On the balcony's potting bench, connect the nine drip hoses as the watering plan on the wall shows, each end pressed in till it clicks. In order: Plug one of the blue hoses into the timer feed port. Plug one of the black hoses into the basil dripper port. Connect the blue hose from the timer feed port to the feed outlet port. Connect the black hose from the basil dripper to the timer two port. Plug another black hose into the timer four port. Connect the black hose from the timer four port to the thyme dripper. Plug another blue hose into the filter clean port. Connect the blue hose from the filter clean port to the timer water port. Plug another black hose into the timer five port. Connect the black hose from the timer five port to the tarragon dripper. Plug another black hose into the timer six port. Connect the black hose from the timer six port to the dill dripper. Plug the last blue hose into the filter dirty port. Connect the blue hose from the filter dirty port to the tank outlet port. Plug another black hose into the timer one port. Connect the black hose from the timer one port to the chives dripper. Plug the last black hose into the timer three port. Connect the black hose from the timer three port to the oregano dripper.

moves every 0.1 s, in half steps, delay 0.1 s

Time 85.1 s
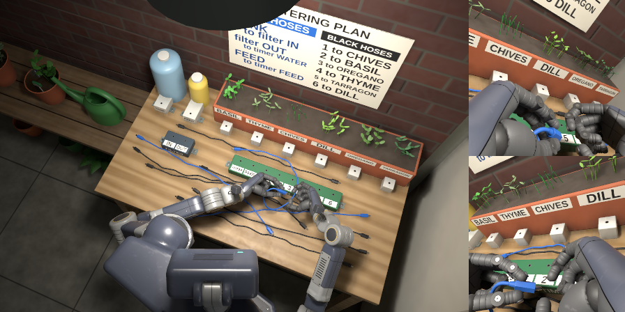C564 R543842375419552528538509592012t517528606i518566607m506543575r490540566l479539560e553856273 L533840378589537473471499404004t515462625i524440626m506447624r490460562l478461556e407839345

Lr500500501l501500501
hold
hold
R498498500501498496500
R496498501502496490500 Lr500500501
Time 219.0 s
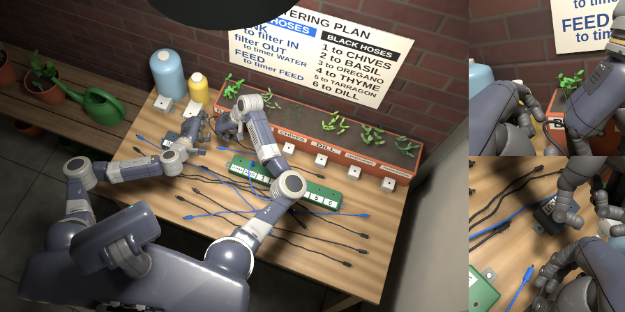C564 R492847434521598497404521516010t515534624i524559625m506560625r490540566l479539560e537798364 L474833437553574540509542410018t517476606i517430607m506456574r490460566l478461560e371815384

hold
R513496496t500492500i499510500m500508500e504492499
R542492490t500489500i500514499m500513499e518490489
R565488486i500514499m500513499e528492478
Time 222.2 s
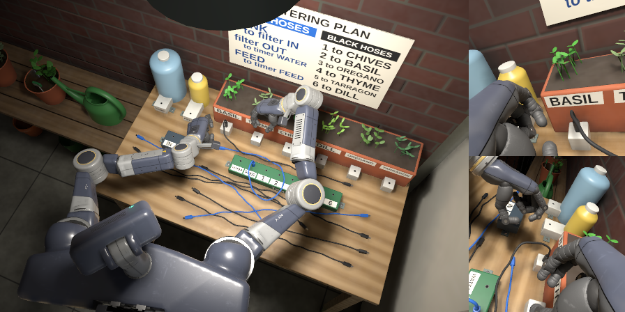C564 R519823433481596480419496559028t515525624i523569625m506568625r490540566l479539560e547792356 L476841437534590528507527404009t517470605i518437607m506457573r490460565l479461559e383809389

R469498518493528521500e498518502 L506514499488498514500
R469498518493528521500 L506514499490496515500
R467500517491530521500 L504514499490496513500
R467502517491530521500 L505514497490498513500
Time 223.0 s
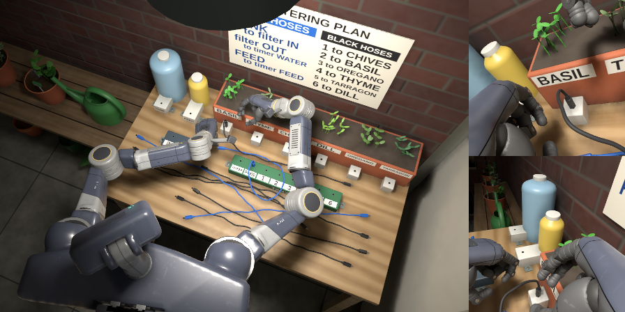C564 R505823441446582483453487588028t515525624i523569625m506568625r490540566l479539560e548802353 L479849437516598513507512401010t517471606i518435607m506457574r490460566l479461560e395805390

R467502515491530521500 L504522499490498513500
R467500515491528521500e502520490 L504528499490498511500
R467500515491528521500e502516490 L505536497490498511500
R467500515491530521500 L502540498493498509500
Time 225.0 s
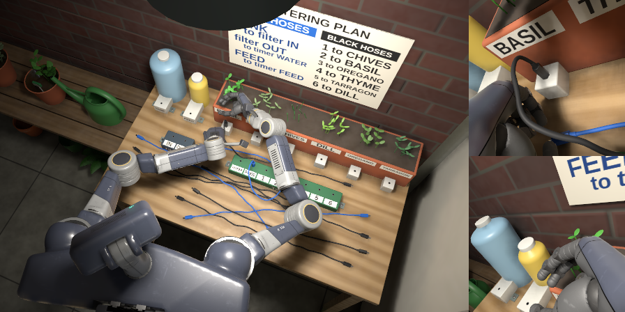C564 R486823453415551512514499599028t515525624i523569625m506568625r490540566l479539560e548813346 L481868436500600500509500400010t517471606i518435607m506457574r490460566l479461560e408809386

L498524500
L498526498
L498524498
L498520498
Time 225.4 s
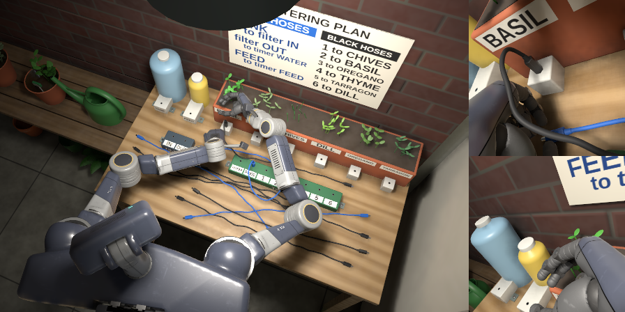C564 R486823453415551512514499599028t515525624i523569625m506568625r490540566l479539560e548813346 L481873436500600500509500400010t517471606i518435607m506457574r490460566l479461560e408810386

L496518497
L496510497
hold
Li499500501
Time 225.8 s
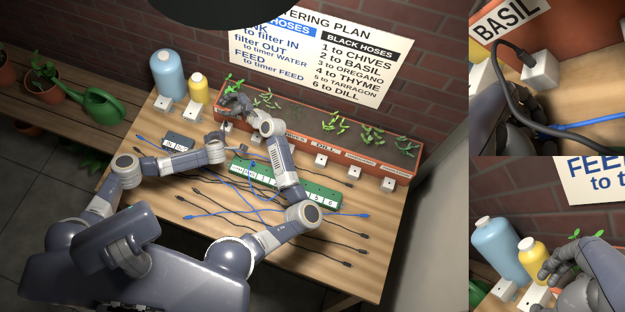C564 R486823453415551512514499599028t515525624i523569625m506568625r490540566l479539560e548813346 L481876436500600500509500400010t517471606i518435607m506457574r490460566l479461560e409812385

hold
Lt500496500i500503501
Lt500495500i500504500
Li500505500
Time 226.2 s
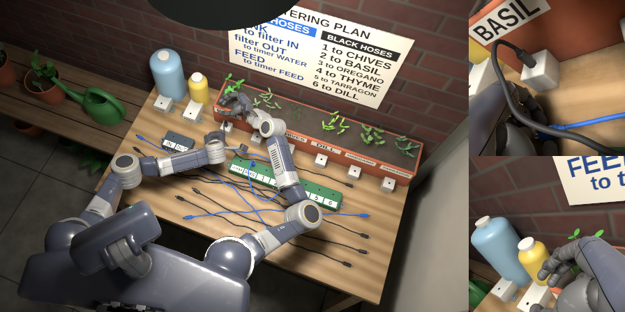C564 R486823453415551512514499599028t515525624i523569625m506568625r490540566l479539560e548813346 L481876436500600500509500400008t517469606i518437608m506457574r490460566l479461560e409812385

Li500505500
Lt500498500
Lt500502500i500501500
Lt500500499i500502499m500500498r500500498l500500498
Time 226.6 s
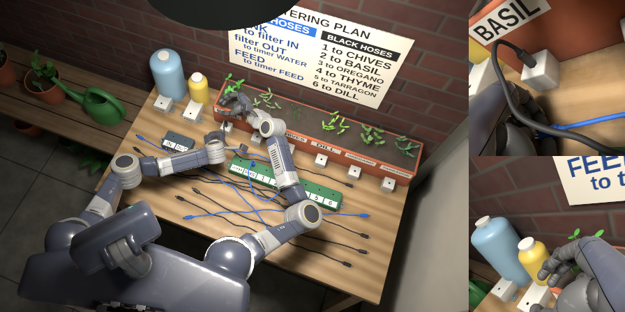C564 R486823453415551512514499599028t515525624i523569625m506568625r490540566l479539560e548813346 L481876436500600500509500400003t517467607i518441608m506457574r490460566l479461560e409812385

Lt500499498m500500497r500500497
Lt501497499i501504499m500500497l501500497
Lt501497499m500500497r500500497
Lm500500497r500500497l501499497
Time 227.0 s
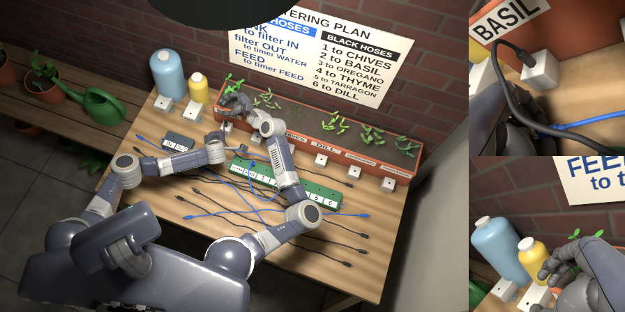C564 R486823453415551512514499599028t515525624i523569625m506568625r490540566l479539560e548813346 L481876436500600500509500400003t518467606i519442607m506457571r490460563l479461557e409812385

Lt500496499m500500497r500500497
Lm500500497r500500497l500500498
R496498497 L498496498t500495498i500504499m500500497r500499498l500500498
R492500499 L496478501501500496500t500494497i500506498m500500497r500499498
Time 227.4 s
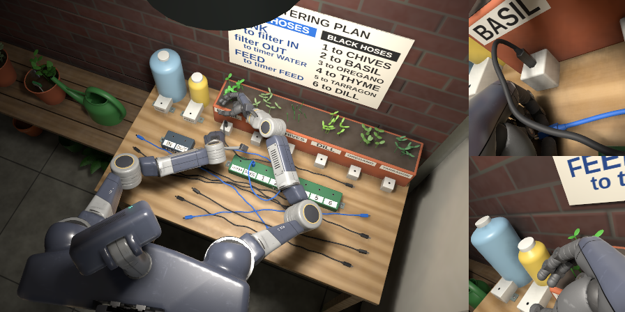C564 R485823453415551512514499599028t515525624i523569625m506568625r490540566l479539560e548813346 L481876436500600500509500400002t518466606i519442607m507456567r491460559l479460554e409812385

R486502500e499492508 L491452507499502492500i501506497m500500497l500499498
R482504499e499492508 L483424516501504482500t500493497i501507497r499499498
R482502499e495498507 L476408523501504470500m500499498e428478523
R482502499e493502509 L474408526499504465500t501493497l500499499
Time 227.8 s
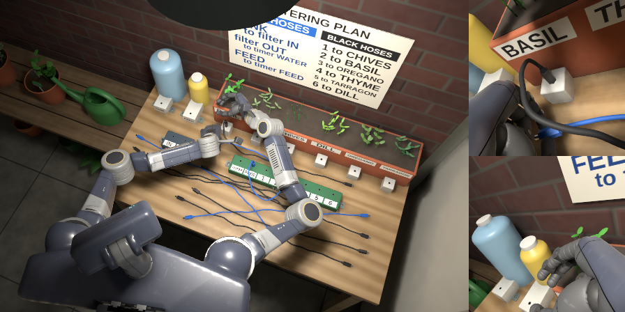C564 R483824453415551512514499599028t515525624i523569625m506568625r490540566l479539560e549812347 L479864439511599500507500400001t517466606i519443607m507456564r490459557l479459552e402810388

R484502500498502500500e493500509 L473416528499506465500m500499499r500499499
R486502500e493500509 L476438527501506466500
R486504500e493502509 L478462525501504468500
R484504502e493500509 L478476523499504469500
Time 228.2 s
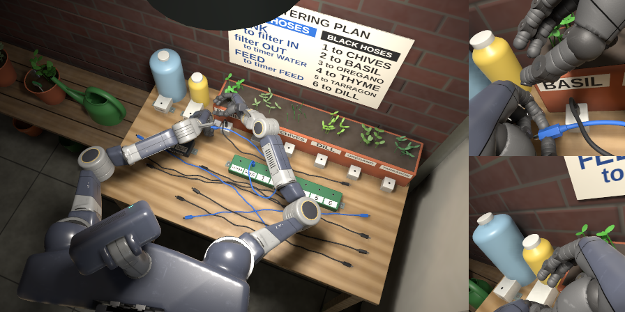C564 R480825453415551512515500599028t515525624i523569625m506568625r490540566l479539560e548812348 L475848445536593500503499400002t517466606i519443607m507455563r490458556l478458551e385807389

R484502502 L478482523501506470500
R484502500 L478484523501504468500
R484504500 L478486523501504470500
R484502500 L478484523501504470500
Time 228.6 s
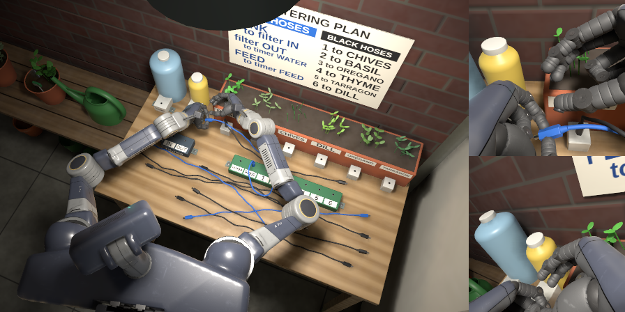C564 R477826454415551512515500599028t515525624i523569625m506568625r490540566l479539560e547812349 L471844451557582498499499400002t517466606i519443607m507455563r490458556l478458551e375813386

R486502500 L478484523501504470500
R486502500 L481488519500504474500
R486502500 L485490516499504480500
L493492509500502488500
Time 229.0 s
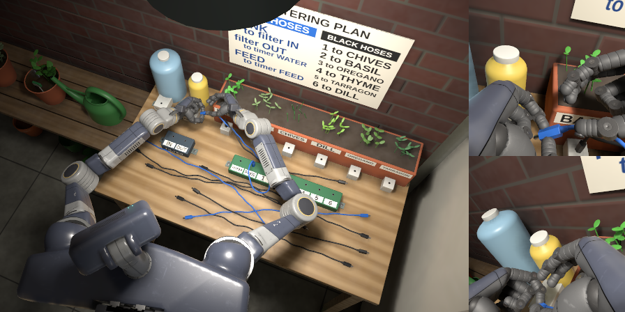C564 R474827455415551512515500599028t515525624i523569625m506568625r490540566l479539560e545812350 L468840455572569496496499400002t517466606i519443607m507455563r490458556l478458551e369819382

hold
hold
hold
hold
L501500496
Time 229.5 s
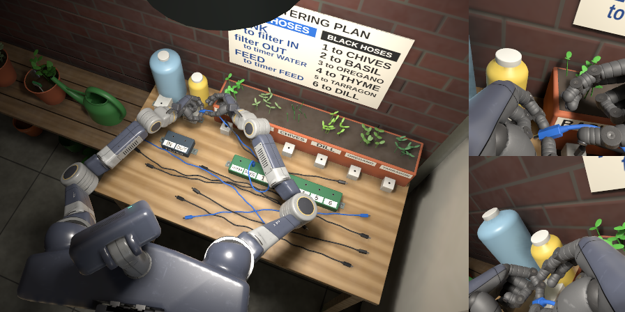C564 R473827455415551512515500599028t515525624i523569625m506568625r490540566l479539560e545812351 L467840457574567496495500400002t517466606i519443607m507455563r490458556l478458551e369820381

hold
hold
hold
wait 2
R496508497502502498500t500501500i500499500
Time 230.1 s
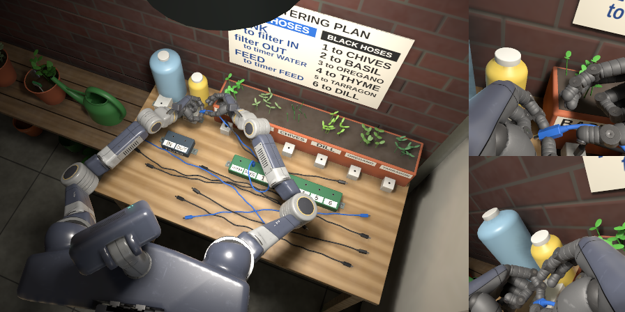C564 R473827455415551512515500599028t515525624i523569625m506568625r490540566l479539560e545812351 L468840456574567496495500400002t517466606i519443607m507455563r490458556l478458551e369820381

R492516497506504501500t500505499i500497499m500498500l500500499
R493520495508506501500t500503500i500496500
R495520495506506501500t500502500i500499500m500499500
R495516495506506501500t500506499i500497500m500498500r500500499l500500499
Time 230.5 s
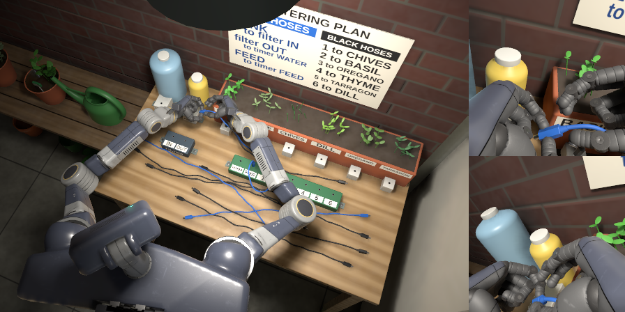C564 R472830455415551516517497598023t515528624i523566625m506567625r490540566l479539559e545815349 L467840456574567496495500400002t517466606i519443607m507455563r490458556l478458551e369820381

R493516495506504501500t500501500i500499500m501500500r500500501l501500500
Rt500504499i500497499m500498499r500500499l501500500e498504500
R496502497t500499500i500499500m500499500r500500501l500500501
Rt500504499i500498499m500497499r500500499l500500499
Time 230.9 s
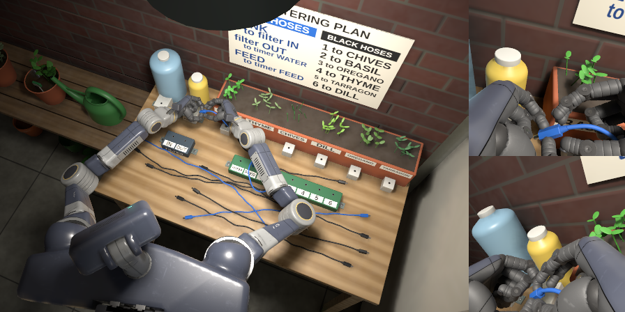C564 R471834454415549521520494598019t515531624i523564625m506566625r490540566l479539559e545818348 L467840456574567496495500400002t517466606i519443607m507455563r490458556l478458551e369820381

Rt501508498i499496499m500496499r500500497l500500497
Rt500500501i500498501m500498501r500500501l500500501
Rt499499501m500498501l500500502
Rt499498502i501498501m500497501l500500502
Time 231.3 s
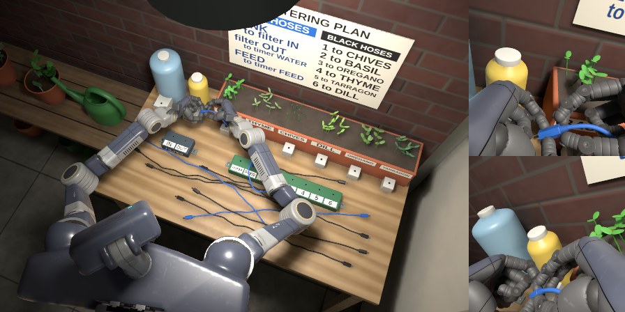C564 R471834454415549521520493598010t516536623i523561624m506562624r491540564l479539558e545817348 L467840456574567496495500400002t517466606i519443607m507455563r490458556l478458551e369820381

Rt500502501i500495500m500496500
Rt500503500i500494499m500496500
Rt500505500i500494500m500496500
Rt500503500i500499500m500496500
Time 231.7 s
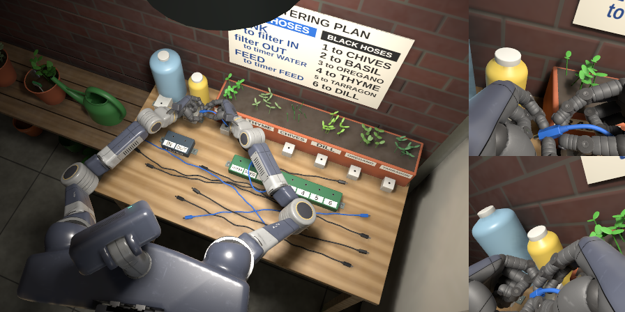C564 R471834454415549521520493598007t515535624i524557625m506558625r491540566l479539560e545817348 L467840456574567496495500400002t517466606i519443607m507455563r490458556l478458551e369820381

Rt500499500m500495500
Rt500504499i499497499m500499500r500500499
R498498498t500507498i499495499m500499499r500500497l500500498
Rt500506498i499496499
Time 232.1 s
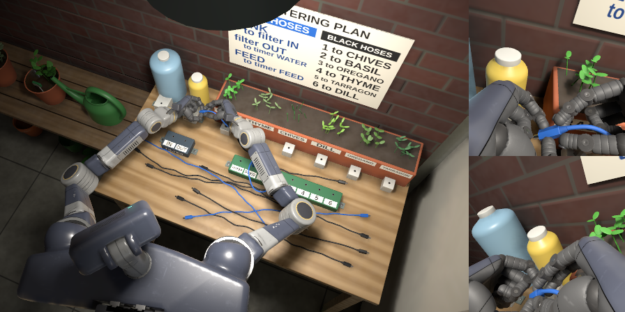C564 R471834454415549521520493598005t515535625i524556626m506555626r491540566l479539560e545817348 L467840456574567496495500400002t517466606i519443607m507455563r490458556l478458551e369820381

Rt500506499i500496499m500498499r500500497l501500497
Rt500505499r499500497 L501498496
Rl500501498
Rr500501498
